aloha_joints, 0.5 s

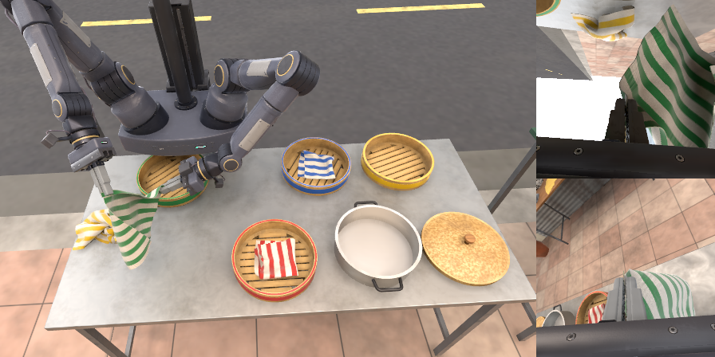R joints -12 13 -2 118 120 -3 80, 532 -121 1117, 73 31 -61, -10 -84 -54, 2. L joints 25 53 28 122 83 28 7, 405 -30 960, 17 -92 -35, 99 16 4, 2. Torso joints 565. Base. Camera 1113 254 1796, -65 3 -76, 7 100 -2
[0.429, 0.923, 0.490, 2.127, 1.447, 0.490, 0.120, 0.02, -0.213, 0.227, -0.029, 2.058, 2.102, -0.059, 1.395, 0.02, 0.565, 0.000, 0.000, 0.000]

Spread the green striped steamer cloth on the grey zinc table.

[0.329, 0.700, 0.401, 2.205, 1.276, 0.437, 0.406, 0.00, -0.097, 0.226, 0.131, 2.053, 2.277, -0.252, 1.457, 0.02, 0.565, 0.000, 0.000, 0.000]
